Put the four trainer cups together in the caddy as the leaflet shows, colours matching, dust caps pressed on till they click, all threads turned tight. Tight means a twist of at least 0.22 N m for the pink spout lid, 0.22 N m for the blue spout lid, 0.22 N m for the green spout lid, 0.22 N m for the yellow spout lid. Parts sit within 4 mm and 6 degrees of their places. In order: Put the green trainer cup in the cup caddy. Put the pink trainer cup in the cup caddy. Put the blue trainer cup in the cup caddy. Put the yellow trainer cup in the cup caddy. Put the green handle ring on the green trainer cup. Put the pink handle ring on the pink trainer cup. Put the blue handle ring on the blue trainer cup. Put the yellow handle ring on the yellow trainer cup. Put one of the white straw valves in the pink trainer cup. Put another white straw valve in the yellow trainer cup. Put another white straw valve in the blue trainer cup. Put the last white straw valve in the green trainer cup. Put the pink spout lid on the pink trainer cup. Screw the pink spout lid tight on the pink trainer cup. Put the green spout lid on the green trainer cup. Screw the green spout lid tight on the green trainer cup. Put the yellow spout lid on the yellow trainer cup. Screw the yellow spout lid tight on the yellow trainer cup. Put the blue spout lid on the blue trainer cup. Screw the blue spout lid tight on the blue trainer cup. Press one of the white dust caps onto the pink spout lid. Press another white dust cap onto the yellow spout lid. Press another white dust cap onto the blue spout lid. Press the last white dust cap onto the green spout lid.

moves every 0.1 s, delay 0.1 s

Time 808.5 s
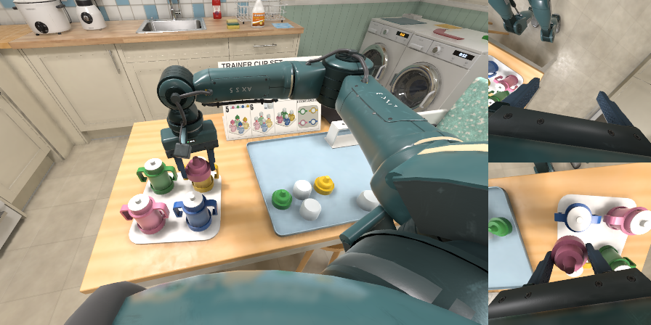C545 R465595338500600500415500447060e540541347 L394544236499600500415499447110e390515166 E468545

R442491476500450501500e440496489
R440491475500453501500e440496484
R446496477500463501500
R457504482500476501500
R472511488500488500500
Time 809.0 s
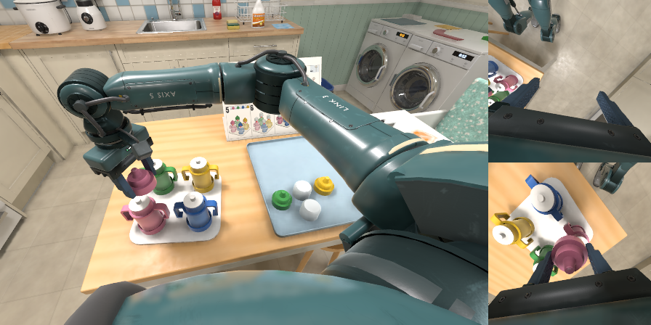C545 R439593326500600499470500405060e515540340 L394545236499600500415499447110e390516166 E468545

R486514495
R497512499501499501500
R500506501
hold
R500500500
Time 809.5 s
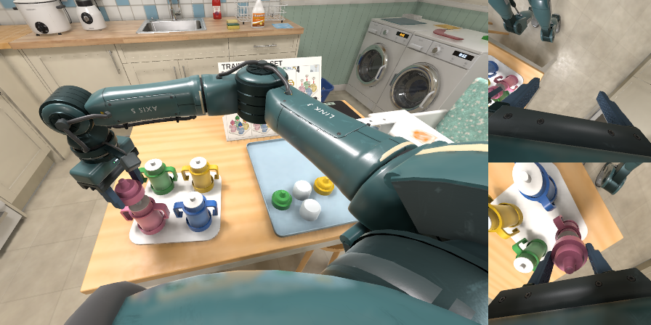C545 R433598324500600500477500403060e508542336 L394545236499600500415499447110e390516166 E468545

hold
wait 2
R503506500500492500500
R505512500500485500500
R504517500499485500500
R502518499499490500500
